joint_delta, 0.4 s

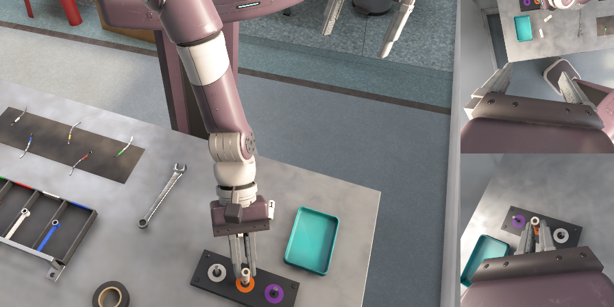R joints -23 47 62 45 55 -23 149, 592 -41 54, 70 -6 -72, -9 -100 0, 14. L joints 21 -4 14 137 49 32 65, 342 204 313, 31 -31 -90, -77 -63 -5, 94. Torso joints 791. Camera 822 -120 738, -57 13 -81, 22 97 0

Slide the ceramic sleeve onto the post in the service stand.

R500536497472491497510486
